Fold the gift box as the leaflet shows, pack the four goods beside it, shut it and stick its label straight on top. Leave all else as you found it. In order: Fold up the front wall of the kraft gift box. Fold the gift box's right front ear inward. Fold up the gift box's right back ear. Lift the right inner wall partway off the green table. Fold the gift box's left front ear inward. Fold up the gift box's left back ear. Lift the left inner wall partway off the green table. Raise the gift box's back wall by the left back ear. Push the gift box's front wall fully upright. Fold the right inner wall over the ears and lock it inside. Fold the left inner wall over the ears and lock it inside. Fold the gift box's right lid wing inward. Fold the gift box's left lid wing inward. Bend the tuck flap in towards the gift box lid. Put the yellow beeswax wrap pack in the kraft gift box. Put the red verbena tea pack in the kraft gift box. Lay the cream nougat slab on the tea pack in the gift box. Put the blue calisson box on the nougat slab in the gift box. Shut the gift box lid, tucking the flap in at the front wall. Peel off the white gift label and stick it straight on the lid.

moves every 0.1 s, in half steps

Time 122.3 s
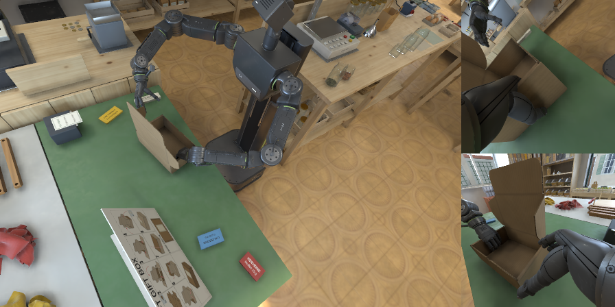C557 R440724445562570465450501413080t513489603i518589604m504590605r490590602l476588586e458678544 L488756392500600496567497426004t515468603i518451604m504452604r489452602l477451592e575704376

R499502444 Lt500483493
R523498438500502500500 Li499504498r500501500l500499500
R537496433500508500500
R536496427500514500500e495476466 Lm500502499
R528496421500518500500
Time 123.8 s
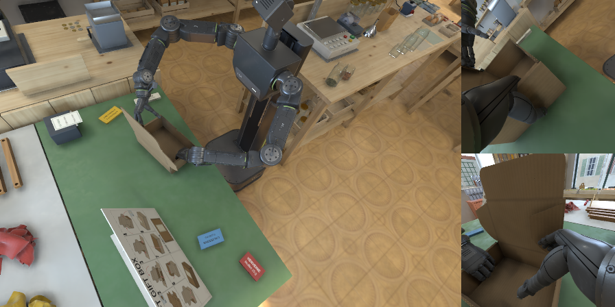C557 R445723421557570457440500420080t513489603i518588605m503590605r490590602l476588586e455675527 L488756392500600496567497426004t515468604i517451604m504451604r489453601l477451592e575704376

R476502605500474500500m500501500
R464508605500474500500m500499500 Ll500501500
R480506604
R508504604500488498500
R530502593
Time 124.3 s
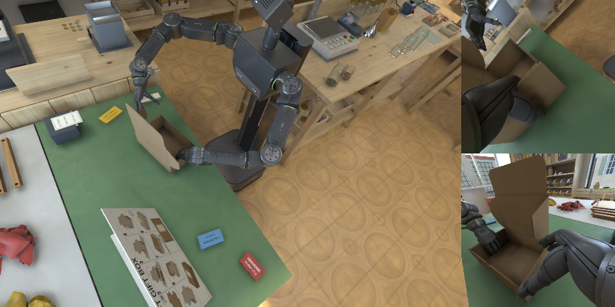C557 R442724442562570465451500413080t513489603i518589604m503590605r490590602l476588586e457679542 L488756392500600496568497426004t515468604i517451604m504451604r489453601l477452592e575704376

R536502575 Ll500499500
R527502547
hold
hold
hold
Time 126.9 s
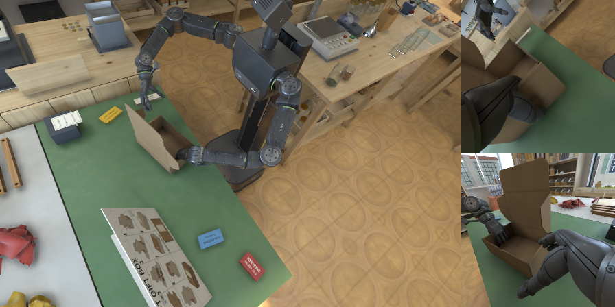C557 R446724452563570466453501412080t513489603i518589604m503590605r490590602l476588586e460677552 L488755392500600495568496426005t515467604i517450604m504451604r489452602l477451592e575703376

Li500506498
R506498498502500502500t500509501i500496501m500497500r500496500l500497502 Lt500490496i500504499m500503499r501501500
R508498490504496508500t500514502i500491501m500491501r500491500l501493504 Lt500498499i500501500m500501500r500501500
R514496480510494516500t500516501i500488501m500489501r500488500l501491504 L504496502502500500500t500501500i500499500m500499500r500499500l500499500
R519494466515490524500t500513500m500487500r500488500l501491504 L506488502t500501500i500498500m500498500r500498500l500498500
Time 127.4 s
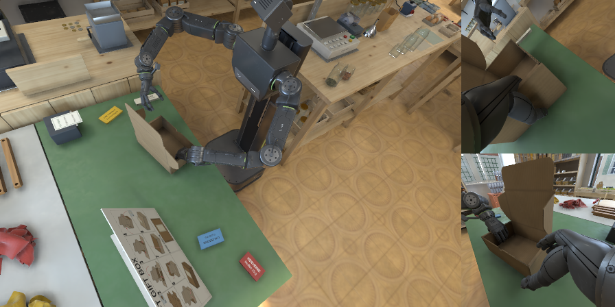C557 R447724450561573470454501411063t513503605i517578606m503581606r490580602l477580590e460676551 L488755392501600495568496426008t514470604i517449604m504450605r489452602l477451592e575703376

R523492455519488530500t500511500i500492499m500488500r500488500l500491503 L508470502t500501500i500497500m500497500r500497500l500497500
R525492449521486536500t500512500i500491500m500488500r500488500l500490502 L510438502502500500500t500502500i500497500m500497500r500497500l500496500
R527494445523484538500t500515500i500490500m500488500r500488500l500486501 L510408502t500509500i500493500m500493500r500492500l500493500
R529498443523482540500t500513500i500489500m500488500r500488500l500489500 L510388500502498498500t499515501i500487501m500488501r500489500l500488500
R527502443523482540500t500510500i500488500m500488500r500488500l500490499e492444416 L512384498504492498500t499519501i500482501m500483501r500485500l500483501
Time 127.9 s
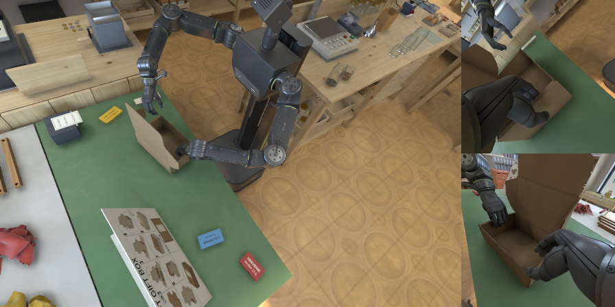C557 R451724440544589487463505407029t513522605i517564606m503563605r490562602l477563592e457669540 L489741392501600496568497427028t514479604i517438605m504440605r489442602l477441592e577699373

R527510443523482542500t500503500i500487500m500488500r500489500l500490500e496446410 L516398494510480496500t499521501i500480501m500482501r500482500l500480499
R525518441523480542500t500503500i500494500m500494500r500495500l500496500 L522420488516468496500t499521500i500480500m500481500r500479500l500482497
R525528439521480542500t500503500i500494500m500494500r500496500l500495500 L524446483518460494500t499519499i500482498m500481499r500479500l500486495
R525542437521478540500t500505498i500496498m500498499 L526464481520456494500t500516498i500486497m500485499l500489496
R525560439519478538500t500501500i500498500m500499500r500499500l500499500 L524476481522456492500i500493498l500492497e538490491
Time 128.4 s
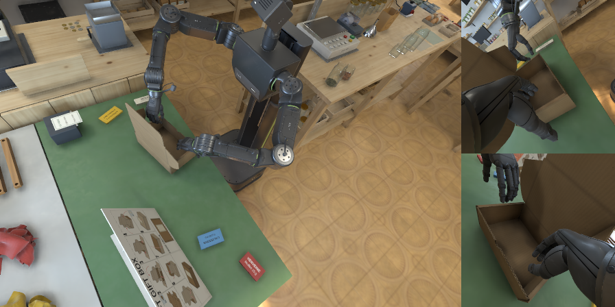C557 R455730429519598506474511404012t513528604i517552605m503552605r490553602l477555592e457660522 L493728390504600507583501444081t513508604i517410604m504413605r489414602l477416588e582693370

R523580445517480534500t499500500i500499500m500499500r500499500l500499500 L524482481522454492500i500499500r500495500e540488491
R519598460513486526500l500499500 L524486481522454494500l500497498
R513606476508490518500i500499500 L524488481522454494500
R508606490e509548450 L524488481522456494500
R506596498 L524488479522456496500
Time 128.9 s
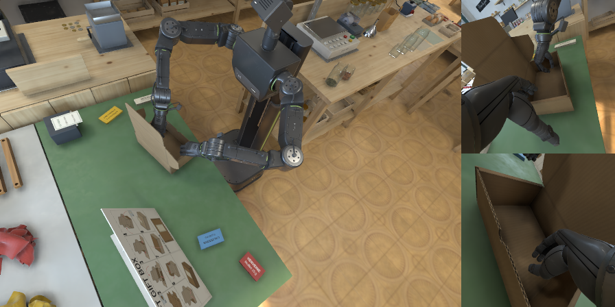C557 R457749422504599514480515403012t512527605i517552605m503552605r490552602l477554592e459665506 L498725386504597524596503472081t513511603i517411604m504411605r489410602l477415587e591691369

R504576502 L522490478522454496500
R502556502e500544488 L520490478522454498500
R502540502e500544498 L519492476524454499500e526498499
R502532502e500540500 L517492476524456499500e544496501
L515494474524456501500e542494501
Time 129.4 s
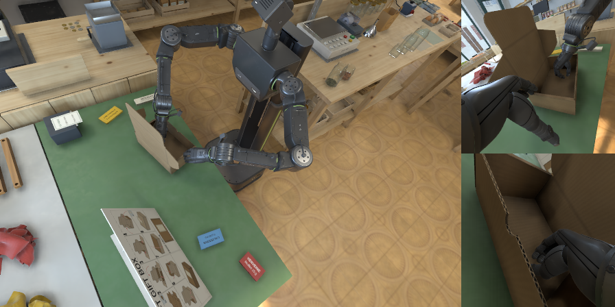C557 R457756421504599513480513403009t512527605i517548604m504549604r490552602l477554592e459672503 L501723382497593537600503500081t513511603i517411604m504411605r489410602l477415587e599691368

Ri501504501m500503501 L513494474524456503500
Ri501506502m500505502 L511496472524456503500
R502526512i501507503 L509496470524456505500
Rt501501500i501509504m499507503 L509496470526456505500
Ri501510504m499508504 L507496470526456507500
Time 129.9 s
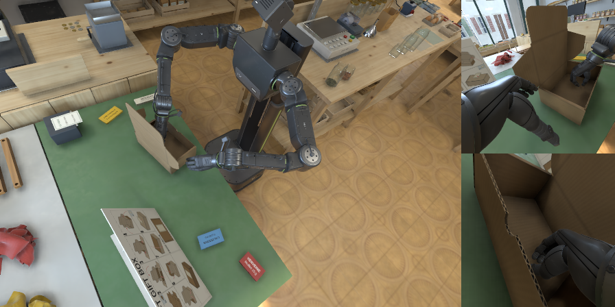C557 R457757421503599512480513403008t512527605i517547603m504548603r490552602l477554592e459673504 L503722376480584550594503533081t513511603i517411604m504411605r489410602l477415587e607690369

Ri501511504m499508504 L507496470526456507500
Ri501512504m499509504 L505498470524456509500
Ri501512504 L501500466524456509500
Ri502513504m500510504 L489506462522460508500
Ri502514504 L467516453520466506500
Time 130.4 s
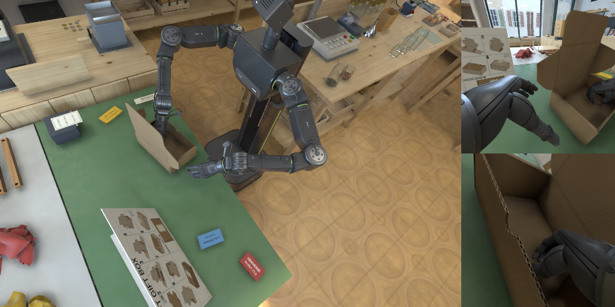C557 R457756421503599512480513403008t513527605i517548604m503549604r490552602l477554592e459673504 L503722369460574554581501559081t513511603i517411604m504411605r489410602l477415587e613689370

Ri502515504m500511504 L445524457514476504500
L430524482508484504500
Ri502516505m499511505 L432516515504494502500
L457508545500500500500
Ri502517504m499512505 L485500564500506500500
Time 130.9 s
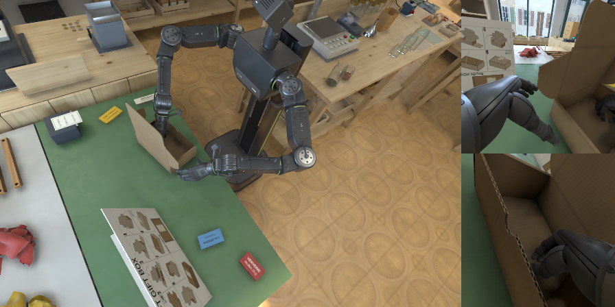C557 R457756421503599512480512403009t513527605i517547606m503551605r490552602l477554592e459673504 L492725369455570555576499565081t513511603i517411604m504411605r489410602l477415587e604694370

Ri502519503 L508496574498510500500e514494500
Ri502520502 L516496582500514500500e518492500
L506496586500514500500e506498500
Ri502521503 L490496586500514500500e488506500
Ri502521503 L466494581500508500500i502503501e462516501
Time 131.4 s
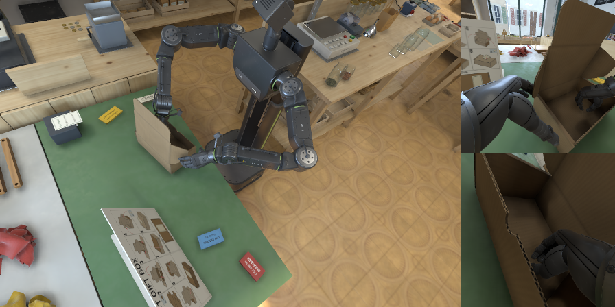C557 R457756421503599512480513403009t513527605i518548605m503551605r490552602l477554592e459673504 L494724385459570558581499559081t513511603i516408603m504411605r489410602l477415587e606694370

Ri502522503 L446492571500500500500i503504501e444522501
Ri502523503m499511505 L427492554500490500500i503504501
L417492536500484500500
Ri502524503 L410496518500480500500i504503501
L408502502500480500500i503503501
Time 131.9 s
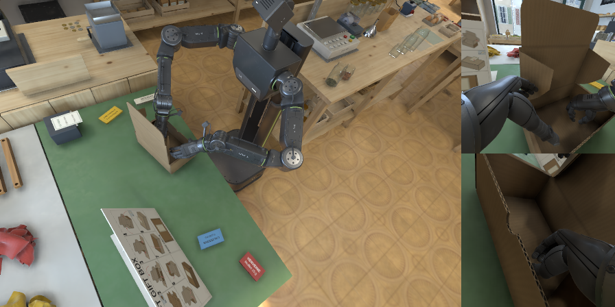C557 R457756422503599512481512403010t513527605i518549605m503552605r490552602l477554592e459673504 L480723393455570555576499565081t513511603i518414605m504411605r489410602l477415587e593698371

Ri502525503 L414508490500480500500
L430512484500482500500i501501501
Ri502525502 L452510487i499497500m500498500
L480506494i499496499
Ri502526502 L516498506500506500500m500496500
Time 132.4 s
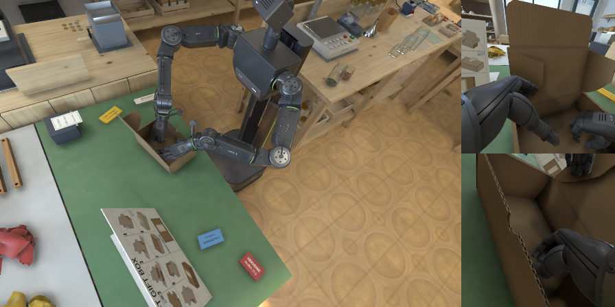C557 R457756422503599512481512403012t513527605i518552605m503553605r490552602l477554592e459673504 L470724391450570550570499572081t513511603i519413605m503413606r489411603l477414587e582702373

L548496511500514500500i499499499
L576494510500522500500m501495499
L596498502500526500500
Rm500509505 L604502484500526500500e604456482
L595496472498522496500i500495498m499500500
